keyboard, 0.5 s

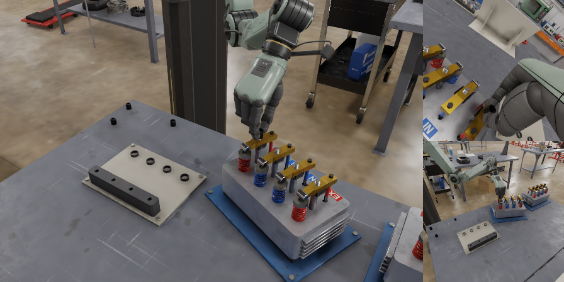R 105 502 694, -1 100 -3, -66 -3 -75, 4, tips 19 39 148, 21 71 150, 8 54 76, -14 51 68. Base. Camera 703, 0 61 79, 100 1 0

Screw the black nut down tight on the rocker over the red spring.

> x2 thumb -16 -1 1 index 13 2 1 middle 0 0 5 ring 0 -1 4
